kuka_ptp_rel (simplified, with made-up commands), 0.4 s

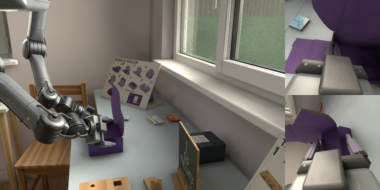R joints -16 -5 19 76 -64 -16 32, 343 -98 96, 51 73 -46, 15 -60 -79, 86. L joints -18 2 -50 66 58 -2 27, 299 103 47, 83 19 -52, 22 -97 0, 6. Torso joints 604. Base. Camera 453 -1025 525, 2 96 -29, 100 -2 -1

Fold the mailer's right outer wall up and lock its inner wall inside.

R: PTP_REL {A1 3.10, A2 2.53, A3 0.81, A4 -6.82, A5 -4.60, A6 4.34, A7 2.25}
R: GRIP(63.5)
L: PTP_REL {A1 -0.07, A2 0.09, A3 0.01, A4 0.06, A5 0.00, A6 0.01, A7 0.02}
L: GRIP(0.0)
